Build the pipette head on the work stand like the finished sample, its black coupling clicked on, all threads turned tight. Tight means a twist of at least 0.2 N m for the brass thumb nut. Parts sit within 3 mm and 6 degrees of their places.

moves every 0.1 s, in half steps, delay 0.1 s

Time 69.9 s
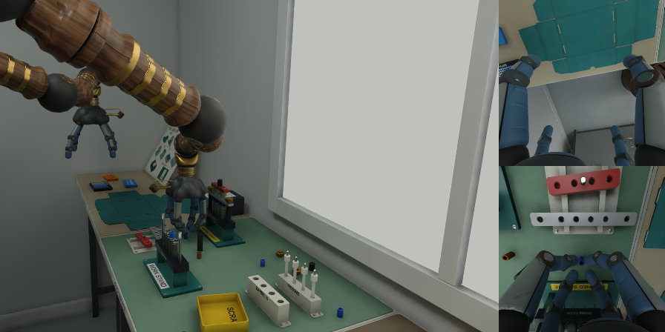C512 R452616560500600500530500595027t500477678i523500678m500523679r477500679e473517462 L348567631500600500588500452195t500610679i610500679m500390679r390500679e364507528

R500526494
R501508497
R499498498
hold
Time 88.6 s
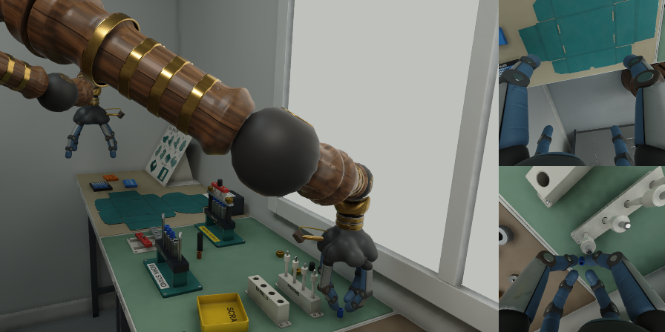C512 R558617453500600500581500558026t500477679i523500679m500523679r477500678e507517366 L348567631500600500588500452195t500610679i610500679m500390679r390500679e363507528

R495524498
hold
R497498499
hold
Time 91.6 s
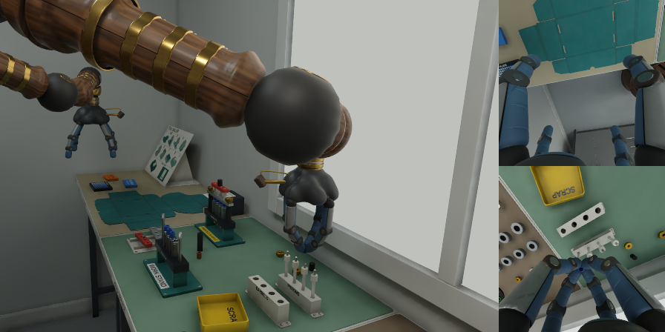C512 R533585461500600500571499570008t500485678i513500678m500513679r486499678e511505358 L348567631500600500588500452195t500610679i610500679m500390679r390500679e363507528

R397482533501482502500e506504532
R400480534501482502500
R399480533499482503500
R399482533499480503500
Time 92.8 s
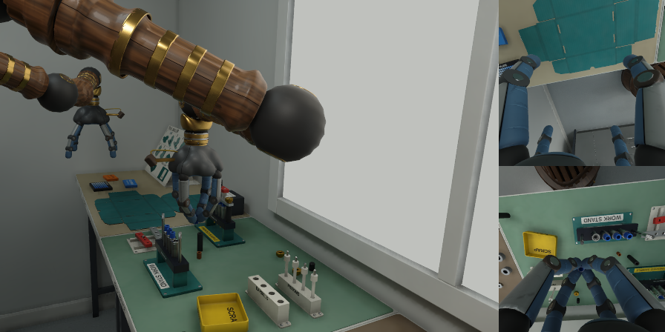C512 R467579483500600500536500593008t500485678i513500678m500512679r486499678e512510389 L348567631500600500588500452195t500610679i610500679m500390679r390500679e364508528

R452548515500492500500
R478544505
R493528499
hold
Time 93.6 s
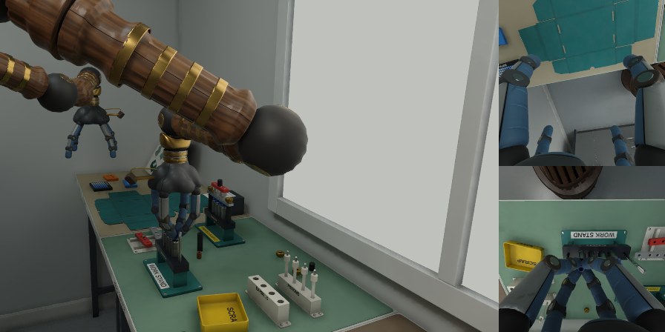C512 R456590486500600500529500596008t500485678i513500678m500512679r486499678e508517397 L348567631500600500588500452195t500610679i610500679m500390679r390500679e364508528

R500508500t500517490i477499484m501475484r523500485
R500516500t500526482i465500473m501464472r535500474
R497522499t500528480i462500469m501460468r538500470
R497524499
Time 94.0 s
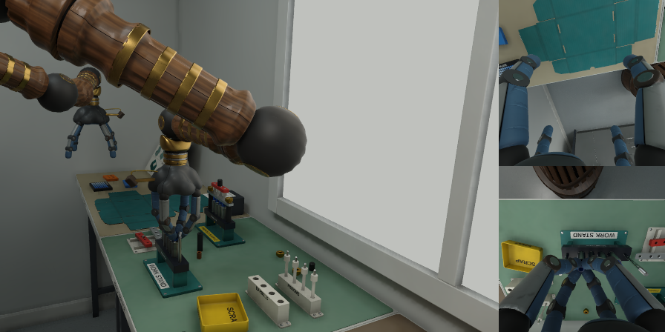C512 R456592487500600500529500596007t500486678i512500678m500512679r486499678e508518396 L348567631500600500588500452195t500610679i610500679m500390679r390500679e364508528

R497526499e496506502
R499532498i462500469m500459467r538500470e496508502
R499532498500500500500e494510502
hold
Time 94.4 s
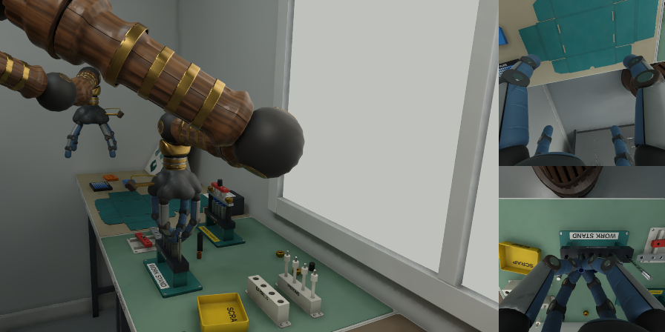C512 R456595487500600500529500596006t500486678i512500677m500512678r486500677e507518396 L347567631500600500588500452195t500610679i610500679m500390679r390500679e363507528

hold
hold
R499516498
R499502498t500521486i470500478m500468477r530500479
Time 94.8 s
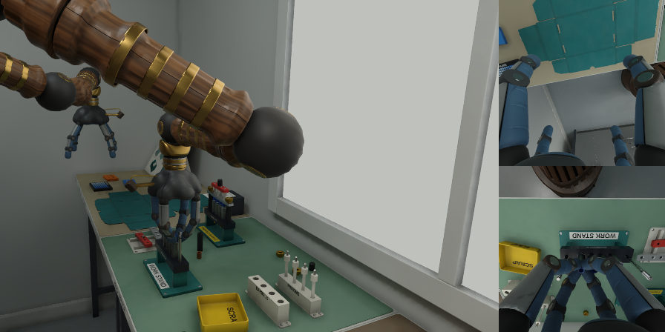C512 R456595487500600500529499596006t500486678i512500677m500512678r486499677e507518396 L347567631500600500588500452195t500610679i610500679m500390679r390500679e363507528

R499502498t500507496i489500494m500488494r511500494
Rt500499500i500500499m500500499r499500500
Ri501500500m500501500
Rt500499499i501500499m500502499r499500499
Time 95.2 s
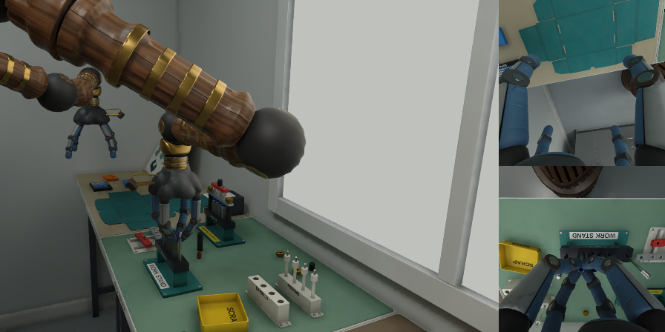C512 R456594487500600500529500596009t500485678i513499678m500513679r485499678e508518396 L348567631500600500588500452195t500610679i610500679m500390679r390500679e363507528

Rt500498500i501500500m500502500r498500500
Rt500498500i501500500r498500500
Ri501500500m500501500
R497494499
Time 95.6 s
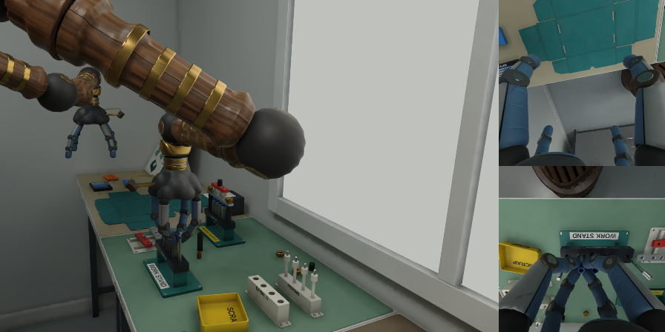C512 R456595487500600500529500596013t500482678i515500678m500515679r483499678e507519396 L348567631500600500588500452195t500610679i610500679m500390679r390500679e364507528

R497474499t500501500r501500500
R499454503500502500500t500499500i503500500m500503500r499500500
R503448524500504500500t500494500i508500500m500509500r494500500
R508456551500508500500i508500501r493501501e505480554
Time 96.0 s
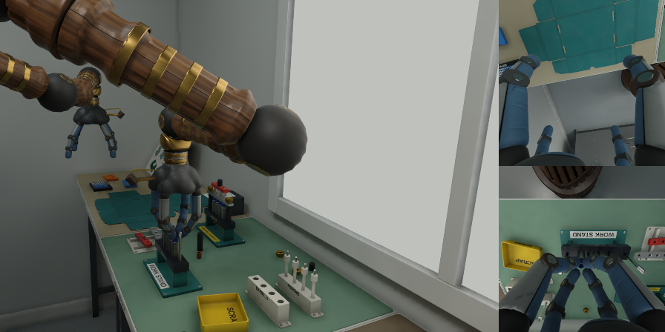C512 R456588488500600500530500595016t500482678i517500678m500517678r482499678e509516399 L348567631500600500588500452195t500610679i610500679m500390679r390500679e364507528

R515476578500512500500t500495501i507500501
R520496598500514500500t500497501
R521512604500516500500
R518522603502516499500m500501500r499500500e474500584
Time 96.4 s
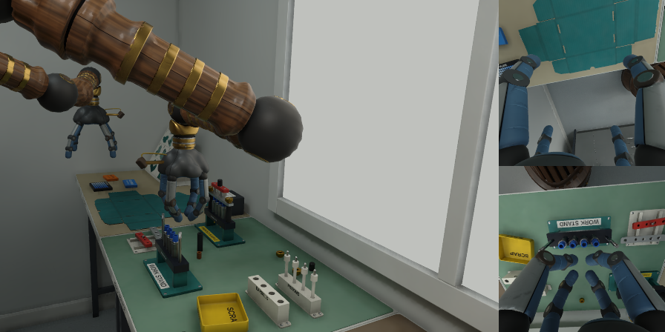C512 R459584503500600499538501593029t500476679i524500679m500524678r476500679e507514411 L348567631500600500588500452195t500610679i610500679m500390679r390500679e364508528

R518532598504516498500e470500581
R519542594503514497500e465504579
R519556583501512497500e460512572
R513568570504512498500e458518562
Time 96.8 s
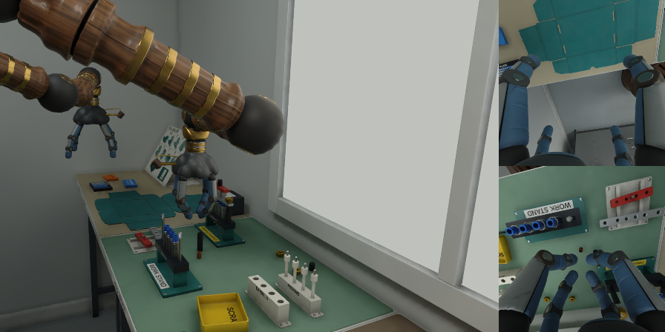C512 R464591525500600499548501588031t500475679i525500679m500525678r475500679e501515428 L348567631500600500588500452195t500610679i610500679m500390679r390500679e364508528

R509568544504508498500
R506556519
R502532504
R499512498
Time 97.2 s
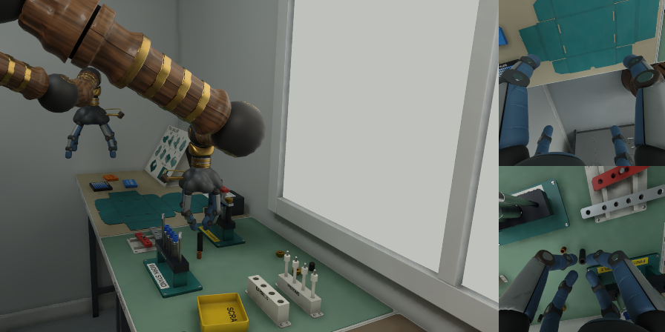C512 R466605537500600499553501585031t500475679i525500679m500525678r475500679e494518437 L348567631500600500588500452195t500610679i610500679m500390679r390500679e364508528

hold
hold
hold
hold
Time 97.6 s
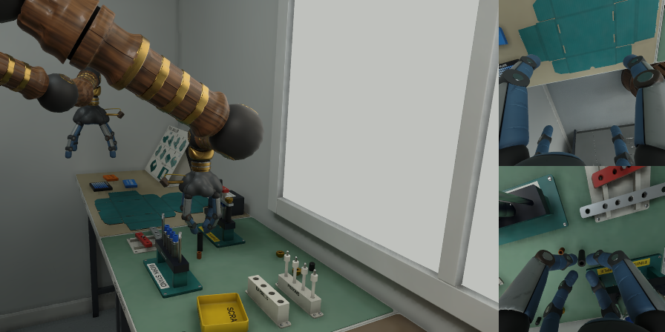C512 R466607537500600500553500585031t500475679i525500679m500525678r475500679e493519437 L348567631500600500588500452195t500610679i610500679m500390679r390500679e364508528

hold
hold
R500498496
hold
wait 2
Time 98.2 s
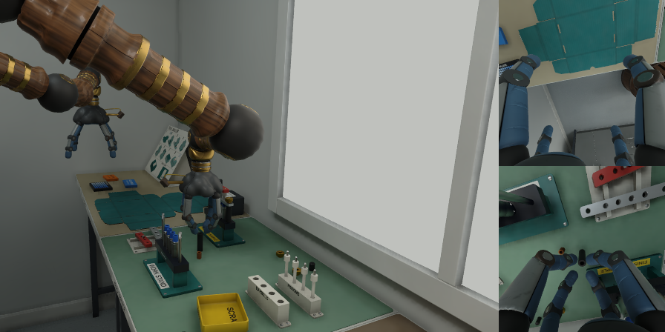C512 R466607537500600500553500585031t500475679i525500679m500525678r475500679e493519436 L348567631500600500588500452195t500610679i610500679m500390679r390500679e364508528

R497522499
R497548499
R497556497e480520510
R498550496e482516509
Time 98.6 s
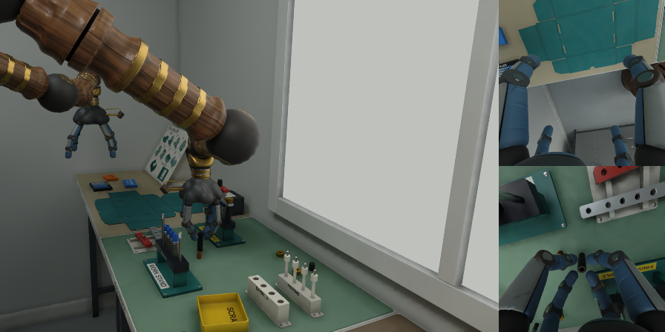C512 R466613537500600500553500585031t500475679i525500679m500525678r475500679e492522437 L348567631500600500588500452195t500610679i610500679m500390679r390500679e364508528

R501530497e486510508
R499510498e492504507
hold
hold
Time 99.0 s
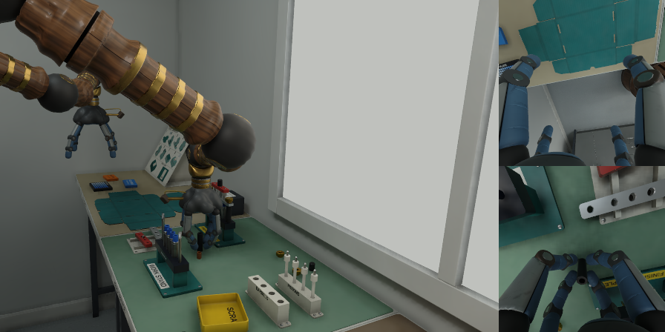C512 R466619537500600500553500585031t500475679i525500679m500525678r475500679e490524437 L348567631500600500588500452195t500610679i610500679m500390679r390500679e364508528

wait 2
Rt500503500i498500500m500498500r502500500
Rt500505500i495500500m500496500r504500500
Rt500505500r505500500
Rt500506500i495500500m500496500r505500500
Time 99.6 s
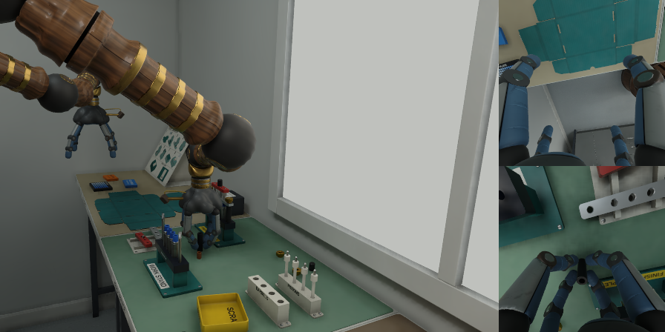C512 R466619537500600500553500585024t500479679i522500679m500522679r478500679e490524437 L348567631500600500588500452195t500610679i610500679m500390679r390500679e364508528

Rt500505500i495500500m500496500r505500500
Rt500506500i495500500m500496500r505500500
Rt500506500i495500500m500495500r505500500
Rt500502500i497500500m500498500r505500500
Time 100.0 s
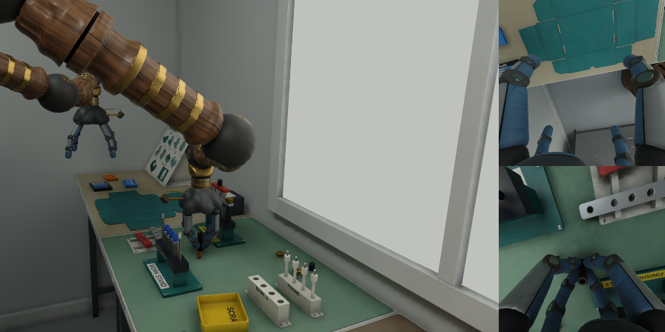C512 R466619537500600500553500585016t500484680i518500679m500519679r482500679e490524437 L348567631500600500588500452195t500610679i610500679m500390679r390500679e364508528

Rt500504497i494500497m500495497r506500497
Rt500507495i489500493m500489493r511500493
R499496498t500511493i484500490m500484491r515500490
R498472496t500510494i485500491m500486492
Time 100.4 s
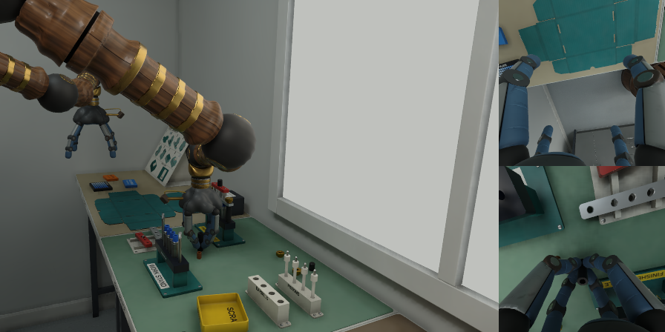C512 R466619537500600500553500585013t500486679i516500679m500518678r484500679e490524437 L348567631500600500588500452195t500610679i610500679m500390679r390500679e364508528

R496444495
R492416490500498500500r514500492e521468498
R484398481500496500500e528460495
R470396469500492500500e529464491
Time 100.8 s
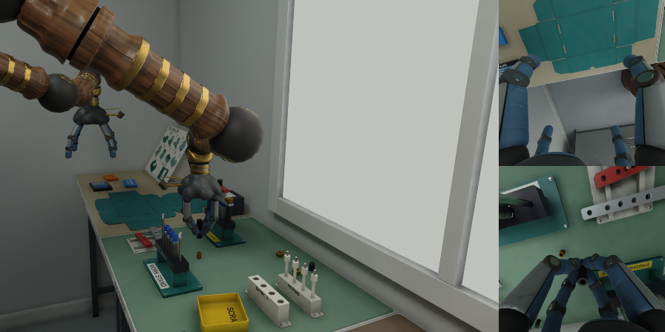C512 R464602535500600501552499585012t500486678i516500678m500518678r484500678e495518435 L348567631500600500588500452195t500610679i610500679m500390679r390500679e364507528

R459404458498488501500e525470488
R448416448498484501500e521476487
R438428439498480501500e517482484
R431442431498480501500e514488486
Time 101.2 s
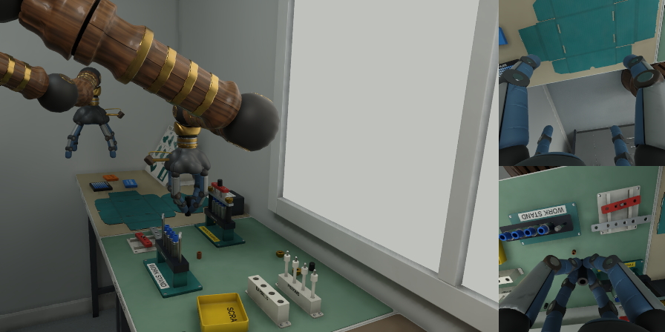C512 R456586526501600501543499590012t500486678i516500678m500518678r484500678e500514431 L348567631500600500588500452195t500610679i610500679m500390679r390500679e364508528

R433454430498480501500e510492487
R448478446496484502500
R467498466496490502500
R482506483
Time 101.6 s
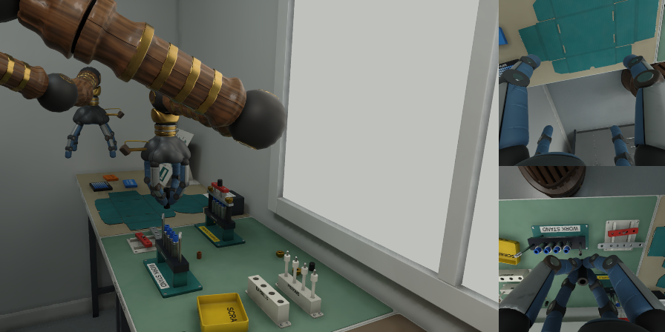C512 R444578513501600501531499595012t500486678i516500678m500518678r484500678e503512427 L348567631500600500588500452195t500610679i610500679m500390679r390500679e364508528

R493502494498498501500
hold
hold
R497506497502500499500
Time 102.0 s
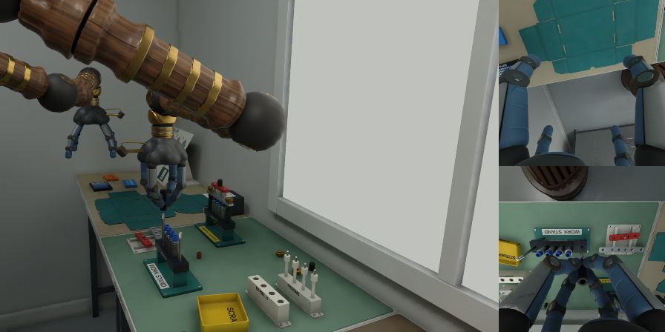C512 R443579512500600500530500595012t500486678i516500678m500518678r484500678e503513426 L348567631500600500588500452195t500610679i610500679m500390679r390500679e364508528

R496514495505500496500
R498518494
R498516496
R500510500
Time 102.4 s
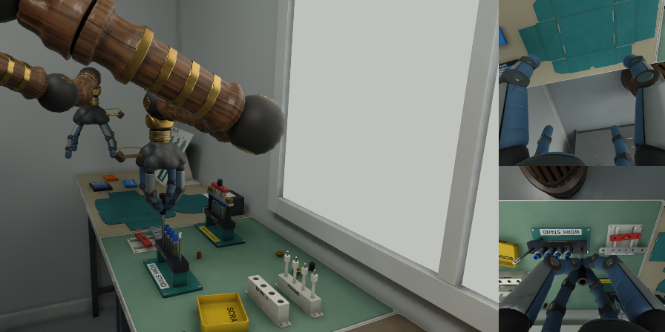C512 R442582511502600502530497595012t500486678i516500678m500518678r484500678e502514425 L348567631500600500588500452195t500610679i610500679m500390679r390500679e364508528

hold
R499498498
hold
R499500498
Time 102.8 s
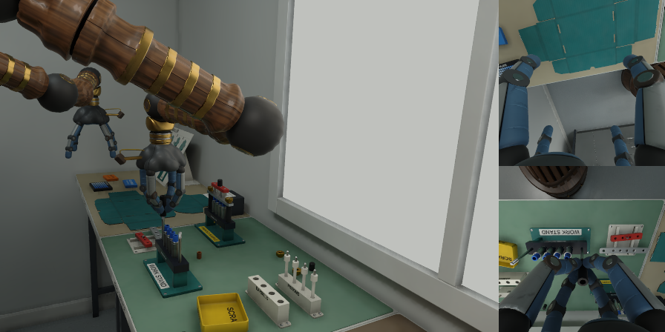C512 R443583511502600502530498595012t500486678i516500678m500518678r484500678e502515425 L348567631500600500588500452195t500610679i610500679m500390679r390500679e364508528

R499518498
R499538498t500509495m501486492r514501492e494512500
R497560499e488520498
R499570498e485528495
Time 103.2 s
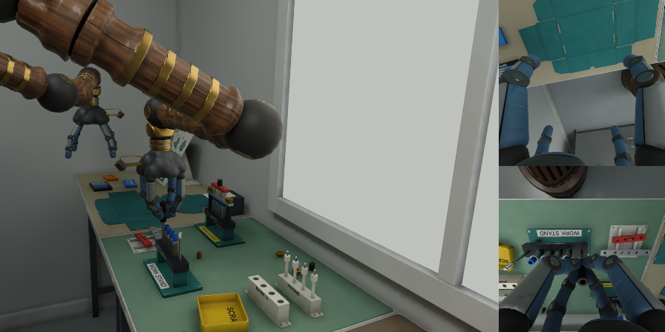C512 R442591511502600502530498595012t500486678i516500678m500518678r484500678e501518424 L348567631500600500588500452195t500610679i610500679m500390679r390500679e364508528

R499564498e485526495
R499548498e488520498
R499524498
hold
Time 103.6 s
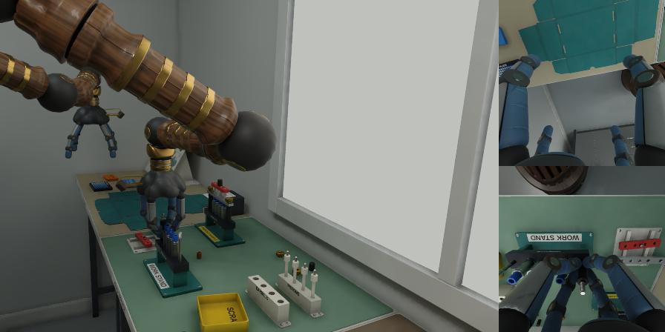C512 R443602511502600502530498595012t500486678i516500678m500518678r484501678e499522423 L348567631500600500588500452195t500610679i610500679m500390679r390500679e364507528

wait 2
R497500499t500504498i493500496m500493497r507500496
Rt500499500i499500500m500499500r501500500
Ri501500500m500501500r499500500
Rt500499500i502500500m500502500r499500500
Rt500498499i502500499m500502499r498500499
Rt500497500i503500500m500503500r497500500
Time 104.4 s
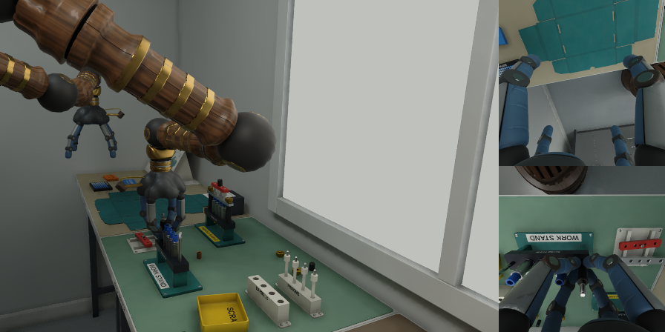C512 R443602512502600502530498595016t500484679i517500679m500519679r482500679e498522423 L348567631500600500588500452195t500610679i610500679m500390679r390500679e364508528

Rt500497500i503500500m500503500r496500500
Rt500497500m500502500r498500500
R498486496m501500500r499500500
R498464496t500498500m500499500
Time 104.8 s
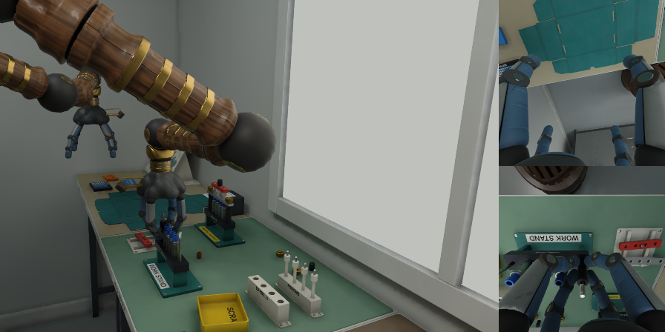C512 R442602511502600502530498595022t500480678i521500678m500522678r479500679e498522423 L348567631500600500588500452195t500610679i610500679m500390679r390500679e364508528

R500438496t500495500i504500500m500503500r496500500
R501414493e517464510
R504410479r496500500e523460499
R511422459m500502501e526468479
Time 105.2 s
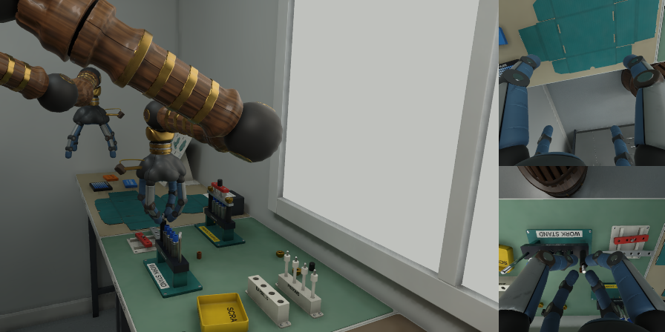C512 R443587510502600503530497595029t500476678i524500678m500524678r476500678e501518423 L348567631500600500588500452195t500610679i610500679m500390679r390500679e364508528

R519442434e528480452
R526462414i501500500e529488428
R527480403e526494414
R528494398e522496405
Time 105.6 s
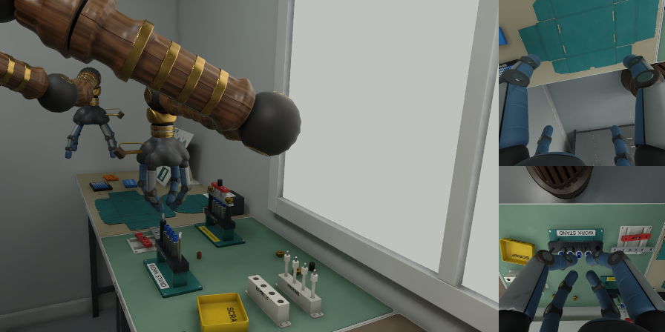C512 R448576495502600503530497595031t500475678i525500678m500526679r475500679e508513412 L348567631500600500588500452195t500610679i610500679m500390679r390500679e364508528

R528504398496500502500
R528510400
R528516400 L497500499
R528520400
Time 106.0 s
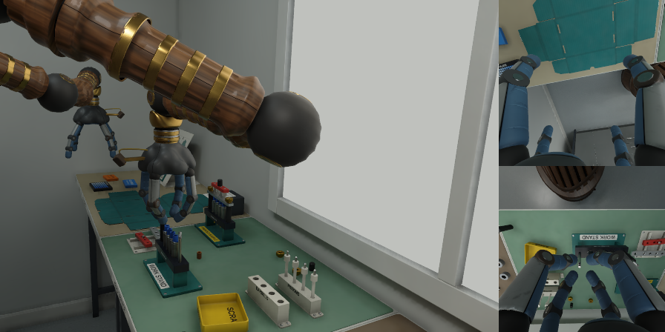C512 R454577473501600502530497595031t500475678i525500678m500526679r475500679e512512389 L348567631500600500588500452195t500610679i610500679m500390679r390500679e364508528

R528522400498500501500e493482388
R527522401
R527522401
R525522403496500502500
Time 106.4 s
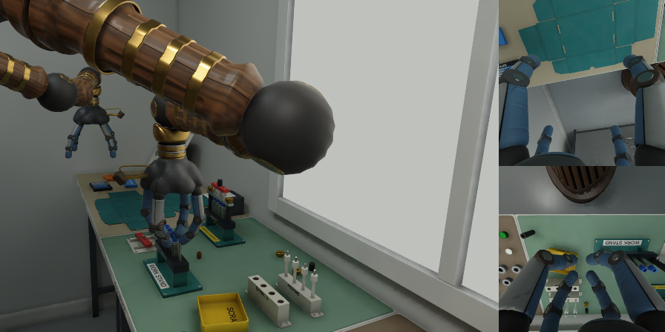C512 R461582452501600502530498595031t500475678i525500678m500526679r475500679e510509362 L348567631500600500588500452195t500610679i610500679m500390679r390500679e363507528

R525522403
R525524403
R525528403e466450401
R524532406e486416428
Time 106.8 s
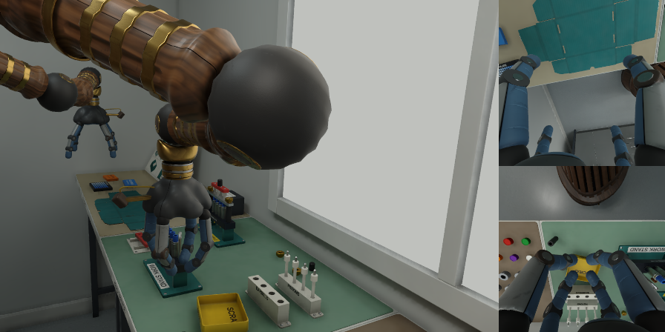C512 R468588430500600501530499595031t500475678i525500678m500526679r475500679e503502335 L348567631500600500588500452195t500610679i610500679m500390679r390500679e363507528

R524546415498500501500e509396464
R521562429e519412494
R514566449e509464501
R506556472e497510499
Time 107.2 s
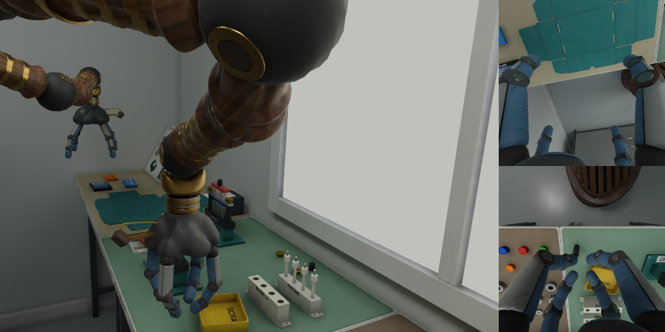C512 R473600413500600500530500596031t500475678i525500678m500526679r475500679e502483324 L348567631500600500588500452195t500610679i610500679m500390679r390500679e363507528

R499538487e497522503
R498516494
hold
hold
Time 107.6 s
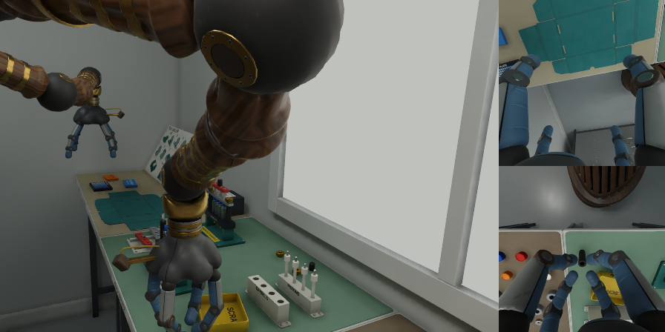C512 R474607410500600500530500595031t500475678i525500678m500526679r475500679e501485324 L348567631500600500588500452195t500610679i610500679m500390679r390500679e363507528

hold
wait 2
R496498502
hold
hold
